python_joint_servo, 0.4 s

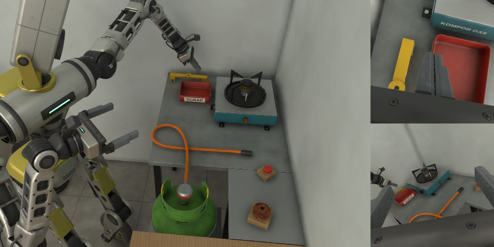R joints 39 15 -21 141 -114 70 12, 327 30 430, 27 96 -7, 96 -28 -10, 110. L joints 14 114 -103 75 -123 -37 66, 115 756 116, 51 29 -81, 48 -88 -1, 0. Torso joints 425. Base. Camera 819 -405 1017, -41 61 -68, 83 56 1
right.servo_j([0.682, 0.267, -0.370, 2.468, -1.986, 1.216, 0.213])
right.gripper.move(0.110)
left.servo_j([0.252, 1.993, -1.806, 1.309, -2.141, -0.647, 1.155])
left.gripper.move(0.000)
torso.move(0.425)
base.move(0.000, 0.000, 0.000)

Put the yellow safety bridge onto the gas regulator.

right.servo_j([0.682, 0.268, -0.370, 2.468, -1.985, 1.215, 0.212])
left.servo_j([0.324, 1.915, -2.104, 1.146, -2.034, -0.894, 1.097])
left.gripper.move(0.054)
